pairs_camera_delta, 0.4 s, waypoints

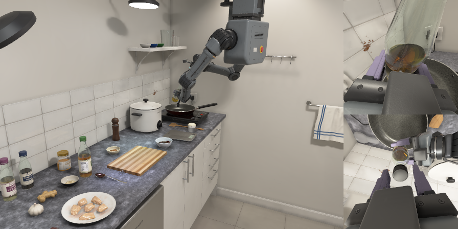R 123 -292 2219, -42 72 55, -15 54 -83, 52. L 56 -185 2313, -13 -20 97, 90 38 20, 60. Base. Camera 708, 1 -96 -28

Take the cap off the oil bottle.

R: position x=+0 y=-1 z=+0 rotation rx=+0.2 ry=+0.0 rz=+0.1 grip=-52 | L: position x=+0 y=+0 z=-1 rotation rx=+0.1 ry=+0.0 rz=+0.0 grip=-10 | base forward=+0 left=-1 turn_left=+0.0
